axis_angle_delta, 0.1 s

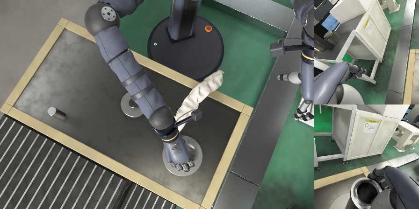R 678 -323 196, 6 30 -95, 100 -9 3, 56, tips 15 16 124, 21 90 125, 4 86 125, -12 79 121, -27 82 109. L 630 -50 453, 0 0 -100, -100 0 0, 96, tips 15 12 123, 21 -106 124, 4 -106 125, -13 -107 122, -28 -104 102. Camera 687 -443 1093, -22 8 -97, 31 95 1

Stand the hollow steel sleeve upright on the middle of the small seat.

right position: -0.8 -0.3 2.0; rotation: 1.00 -0.04 -0.05 0.1; gripper: 4.1; thumb: 0.3 2.7 -0.6; index: -0.1 -1.8 -0.1; middle: 0.1 -1.3 -0.2; ring: 0.0 0.0 0.0; little: 0.0 0.0 0.0
left position: -0.1 0.0 0.1; rotation: -0.36 -0.93 -0.10 0.1
